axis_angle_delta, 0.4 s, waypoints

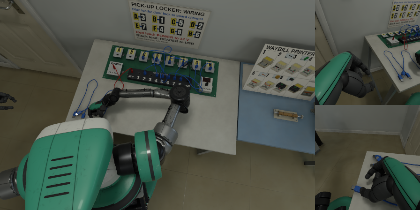R 318 74 58, -55 28 -79, 45 89 0, 12, tips 15 28 125, 15 66 125, 6 43 74, -10 40 66, -21 39 59. L 424 431 215, -19 -58 -79, -92 38 -5, 9, tips 15 -29 124, 15 -64 126, 7 -43 74, -10 -40 66, -21 -39 59. Base. Camera 12 -231 1061, 31 -6 -95, -17 -98 0

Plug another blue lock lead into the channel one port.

right position: -0.4 0.0 -0.9; gripper: 1.5; thumb: 0.0 -0.4 0.0; index: 0.0 0.3 0.0; middle: 0.1 0.0 -0.1; ring: 0.0 0.0 0.0; little: 0.0 0.0 0.0
left position: 0.0 0.0 0.0; rotation: 0.16 -0.01 0.99 0.6; gripper: 1.0; thumb: 0.0 0.0 0.0; index: 0.1 -0.1 0.0; middle: 0.0 0.0 0.0; ring: 0.0 0.0 0.0; little: 0.1 0.0 0.0
base: 0.0 0.0 0.0
